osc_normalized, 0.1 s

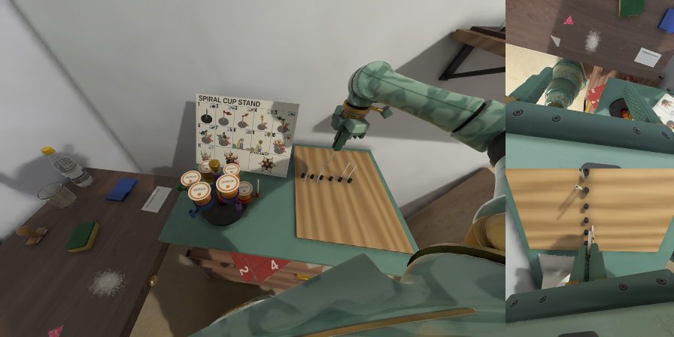R 429 -451 202, 1 0 -100, -97 25 -1, 5. L 361 386 347, 0 0 -100, 89 -45 0, 110. Base. Camera 124 -28 577, 62 -24 -75, -36 -93 0

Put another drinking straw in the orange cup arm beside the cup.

[0.049, 0.111, 0.070, 0.000, 0.000, 0.000, 0.87, 0.000, 0.000, 0.000, 0.000, 0.000, 0.000, -1.00, 0.000, 0.000, 0.000]
